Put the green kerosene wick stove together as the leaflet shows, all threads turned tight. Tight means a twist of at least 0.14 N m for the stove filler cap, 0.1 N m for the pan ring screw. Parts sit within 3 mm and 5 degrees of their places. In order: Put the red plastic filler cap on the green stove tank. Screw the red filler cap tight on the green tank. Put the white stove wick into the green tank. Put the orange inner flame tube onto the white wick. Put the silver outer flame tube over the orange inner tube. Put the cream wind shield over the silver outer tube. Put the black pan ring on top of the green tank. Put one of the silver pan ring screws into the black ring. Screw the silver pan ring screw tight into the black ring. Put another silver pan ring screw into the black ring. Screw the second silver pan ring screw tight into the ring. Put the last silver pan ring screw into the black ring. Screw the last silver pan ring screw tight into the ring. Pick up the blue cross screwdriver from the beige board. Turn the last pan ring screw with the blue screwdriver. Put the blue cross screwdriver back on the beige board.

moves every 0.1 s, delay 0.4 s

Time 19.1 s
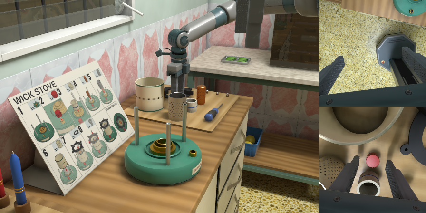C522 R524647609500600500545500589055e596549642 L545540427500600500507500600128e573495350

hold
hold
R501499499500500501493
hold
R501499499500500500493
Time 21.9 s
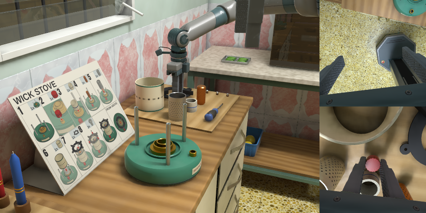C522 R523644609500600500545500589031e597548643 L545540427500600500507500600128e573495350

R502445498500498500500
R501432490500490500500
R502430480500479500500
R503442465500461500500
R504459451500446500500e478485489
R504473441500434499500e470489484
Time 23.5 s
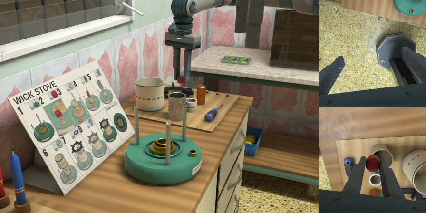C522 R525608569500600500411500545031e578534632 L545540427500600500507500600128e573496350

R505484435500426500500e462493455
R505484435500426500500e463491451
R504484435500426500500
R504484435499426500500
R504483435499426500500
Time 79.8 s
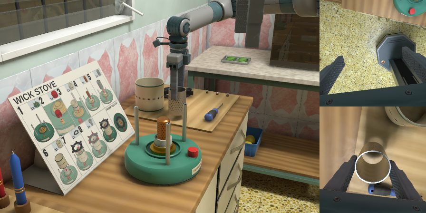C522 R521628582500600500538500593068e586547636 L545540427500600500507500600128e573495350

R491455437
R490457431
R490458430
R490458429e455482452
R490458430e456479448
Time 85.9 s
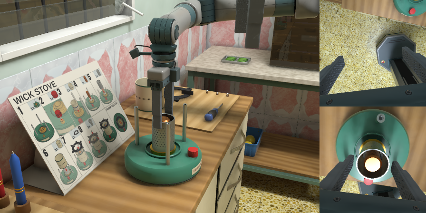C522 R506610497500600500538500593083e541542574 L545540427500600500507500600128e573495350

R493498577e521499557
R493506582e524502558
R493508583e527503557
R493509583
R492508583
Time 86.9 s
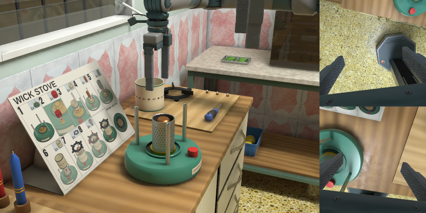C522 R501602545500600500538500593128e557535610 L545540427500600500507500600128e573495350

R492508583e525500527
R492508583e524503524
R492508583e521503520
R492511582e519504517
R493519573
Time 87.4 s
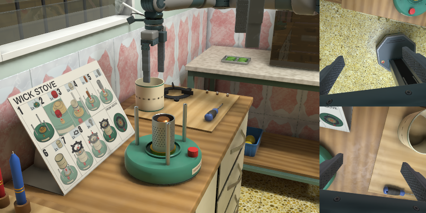C522 R498606577500600500538500593128e569537624 L545540427500600500507500600128e573495350

R495529561
R497532541
R499529523
R500519509
R501510502
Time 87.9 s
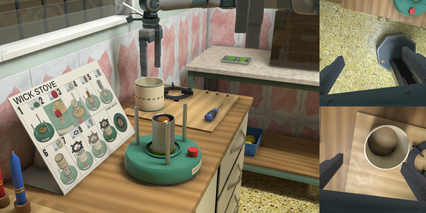C522 R495612607500600499538501593128e577539631 L545540427500600500507500600128e573495350

hold
hold
hold
hold
hold
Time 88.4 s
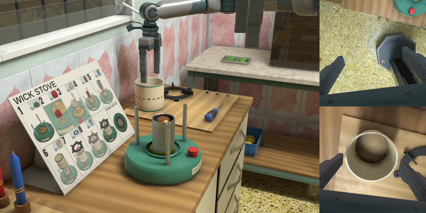C522 R495619612500600500538500593128e578542631 L545540427500600500507500600128e573495350

R501499499
R501499498
hold
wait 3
R500503499
R499508499
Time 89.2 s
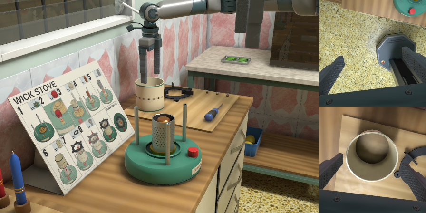C522 R495620612500600500538500593128e578542631 L545540427500600500507500600128e573495350

R498517499
R498523500
R499523500
R500519500
R501512500
hold
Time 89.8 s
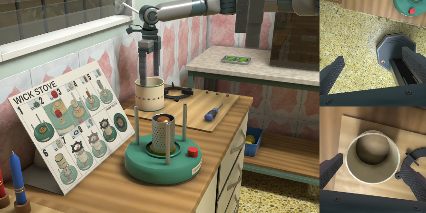C522 R494625612500600500538500593128e577544630 L545540427500600500507500600128e573495350

hold
hold
hold
R501499499500500500493
hold
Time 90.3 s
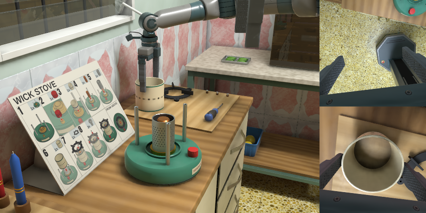C522 R494629612500600500538500593128e576547629 L545540427500600500507500600128e573495350

R501499499500500500493
hold
R501496499500500500493
R501490500
R501484500
R501479500e498490500
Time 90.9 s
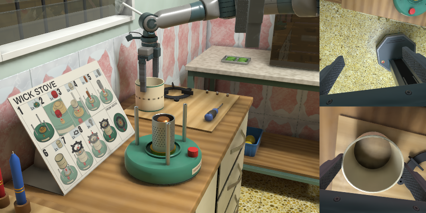C522 R494629612500600500538500593121e576547629 L545540427500600500507500600128e573495350

R502480500e498490500
R502485499e497492499
hold
R501496499
hold
hold
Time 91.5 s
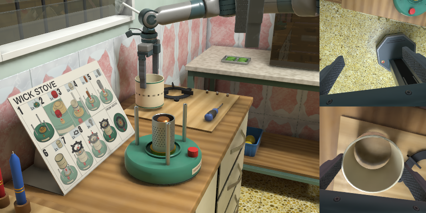C522 R494624612500600500538500593121e577544630 L545540427500600500507500600128e573495350

hold
R501490498
R502481494
R503470479
R506463462
R508460444
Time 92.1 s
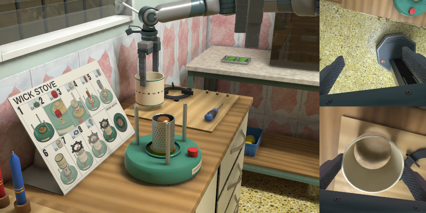C522 R494623612500600500538500593121e577543630 L545540427500600500507500600128e573495350

R509460432e484483487
R510463426
R511464424
R511465422
R511465423
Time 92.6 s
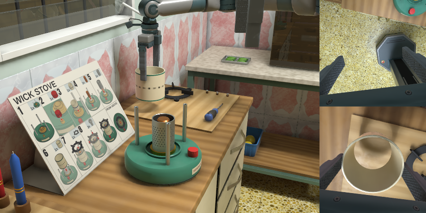C522 R495612601500600500538500593121e575539629 L545540427500600500507500600128e573495350

R511464422e470485468
R511464422e470483464
R512465422e469481460
R511465423
R511465423
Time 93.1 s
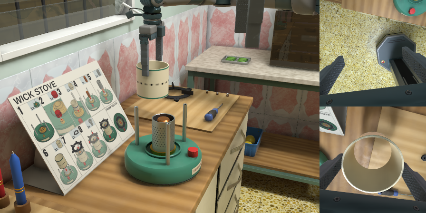C522 R498599572500600500538500593121e566533621 L545540427500600500507500600128e573496350

R511464423
R511465423
R511465423e473478443
R512466423
R511466423
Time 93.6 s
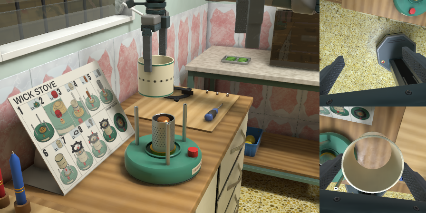C522 R501584539500600500538500592121e554526605 L545540427500600500507500600128e573496350

R512476425
R510490431
R508518450
R505541472e492522478
R503548490
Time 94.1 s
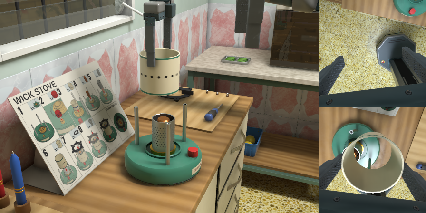C522 R504573512500600500538499593121e544518583 L545540427500600500507500600128e573495350

R502541499
R502525502
hold
hold
hold
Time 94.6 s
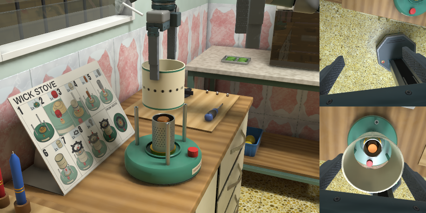C522 R506582496500600500538499593121e541524573 L544540427500600500507500600128e573495350

hold
hold
hold
hold
hold
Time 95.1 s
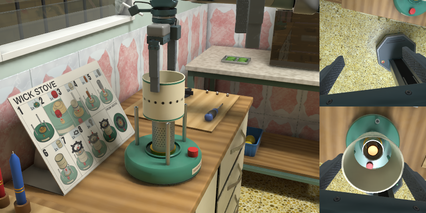C522 R506587496500600500538500593121e541526574 L545540426500600500507500600128e573495350

R501498502
hold
R501498503
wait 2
R502499501
hold
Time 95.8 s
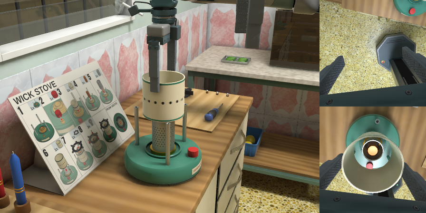C522 R506587497500600500538500593121e541526574 L545540427500600500507500600128e573495350

R502501501
R502506500
R501514500
R501526501
R501537501
R502546501
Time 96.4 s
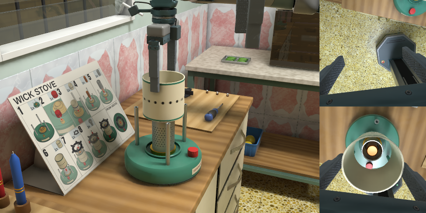C522 R506588497500600500538500593121e541526574 L545540427500600500507500600128e573495350

R501549501
R502550501e501529499
R502545501e501525498
R502536501
R502526501
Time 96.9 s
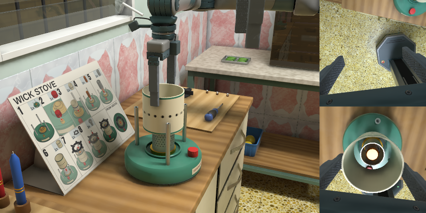C522 R505602497500600500538500593121e541535574 L545540427500600500507500600128e573495350

R501518501
R501513501
hold
hold
hold
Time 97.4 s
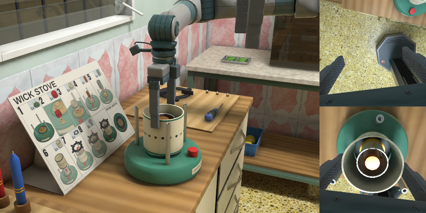C522 R506616497500600500538500593121e541542574 L545540427500600500507500600128e573495350

R501500501500500500510
hold
hold
hold
hold
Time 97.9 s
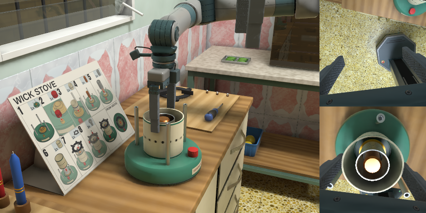C522 R506618497500600500538500593128e541544574 L545540427500600500507500600128e573495350

hold
R502491501
R501481501
R501461501
R501445503
R504436513e500463510
R506440526500500500493
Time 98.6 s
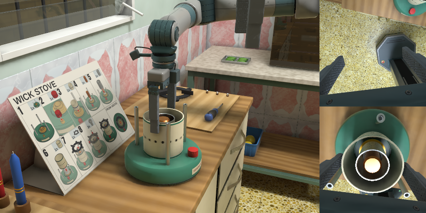C522 R506615497500600500538500593128e541543574 L545540427500600500507500600128e573495350

R509462546
R512487564
R514507576500501499493
R515516581e530509568
R515519582500502499493
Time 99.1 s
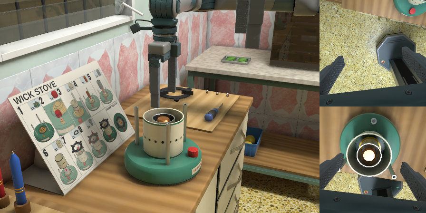C522 R507596502499600500538500593121e542531580 L545540426500600500507500600128e573496350

R515520581
R516520581500501500493
R516521581501501500500
R516520582500501500493
R515520582e549507553
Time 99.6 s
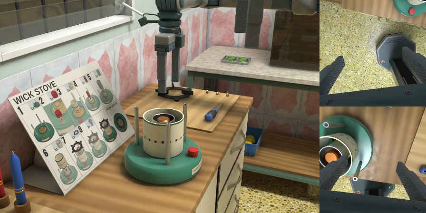C522 R512601532500600500539500592107e554534606 L545540427500600500507500600128e573495350

R515520582500502500493e550504549
R515520582
R515519581501502500493
R515520581
R515520581501501500493
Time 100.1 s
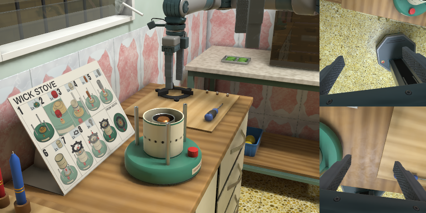C522 R518610566500600499541501591086e573538628 L545540427500600500507500600128e573496350

R515521582e548504528
R515520582500501500493e545502524
R515520582e543501521
R515520581501502500493e540501518
R515520581e536502515
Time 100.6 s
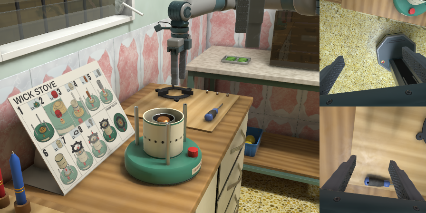C522 R523617594500600499542501591072e593540642 L545540427500600500507500600128e573496350

R515520580501502500493e531501512
R515521579e525503509
R513529570501501501493e518505506
R511538558501501501500e508510502
R508540537501500501493e500512499
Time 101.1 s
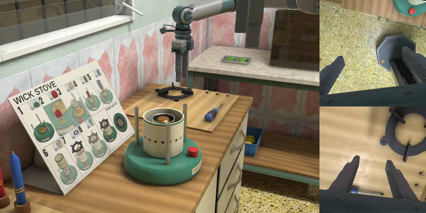C522 R529625625500600499543500590051e609540649 L545540427500600500507500600128e573495350

R505534520e497510498
R502522507501500500493
hold
hold
hold
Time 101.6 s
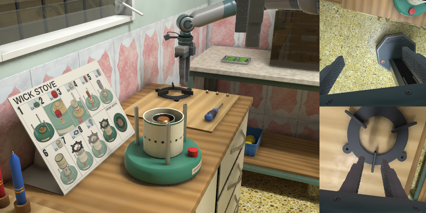C522 R533638646500600499544501590037e614543650 L545540427500600500507500600128e573495350

hold
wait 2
R501499498
R500499496
hold
hold
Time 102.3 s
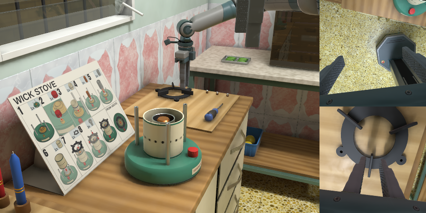C522 R533641646500600500544500590030e613544650 L545540427500600500507500600128e573495350

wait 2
R502502499
R502506499
R502513499
R502519499
R502519499
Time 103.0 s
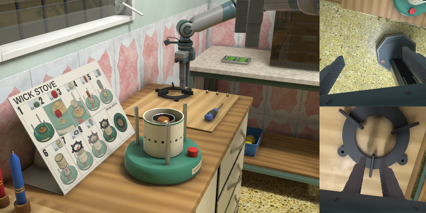C522 R533642645500600500544500590030e613544650 L545540427500600500507500600128e573495350

R502516499500500501500
R501509499
hold
R501501499
hold
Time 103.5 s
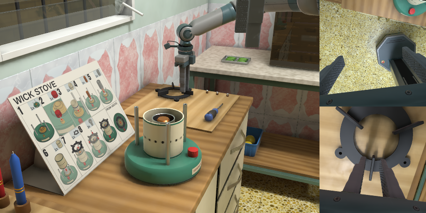C522 R534647645501600500544500590030e612546649 L545540427500600500507500600128e573495350

hold
hold
R501499499500500500493
hold
hold
R501498500500500500493
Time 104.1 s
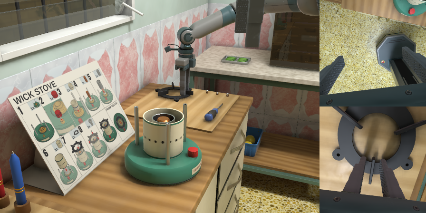C522 R534649645500600500544500590030e612547649 L545540427500600500507500600128e573495350

hold
R501498500500500500493
hold
R501499499500500500497
hold
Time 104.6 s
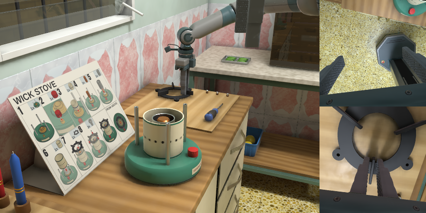C522 R534649645500600500544500590016e612547649 L545540427500600500507500600128e573495350

hold
R501495499
R501490499500500500497
R501484499
R500478499
R500480499
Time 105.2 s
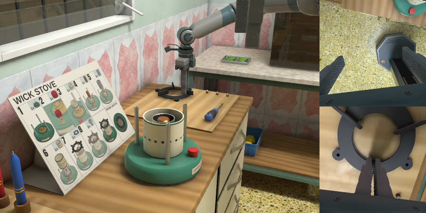C522 R534649645500600500544500590006e612547649 L545540427500600500507500600128e573495350

R501484499
hold
R500494499
hold
R500497499501500501500
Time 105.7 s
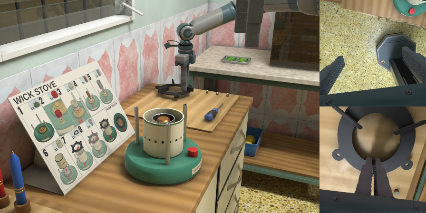C522 R534644645501600500544500590006e613545650 L545540427500600500507500600128e573495350

hold
hold
hold
R501488499
R501478498
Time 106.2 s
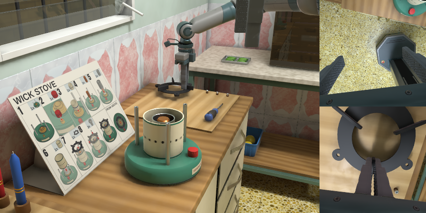C522 R533643645500600500544500590006e613545650 L545540427500600500507500600128e573495350

R500459492
R500445482
R498444463e498485501
R496451443500499501500e490487498
R494461427e480492494
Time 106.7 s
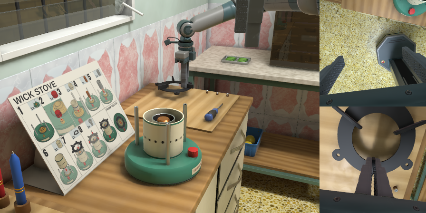C522 R533637645500600500544500590006e614543650 L545540427500600500507500600128e573495350

R493467419e473494491
R494470417500498501500e467495488
R494471416
R495471416
R495470415
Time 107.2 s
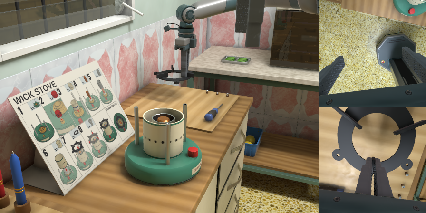C522 R531621625500600500544500590006e612539650 L545540427500600500507500600128e573495350

R495471415499499500500
R494471415499498500500e448494471
R494471416e445491466
R494471417500498501500
R495471416
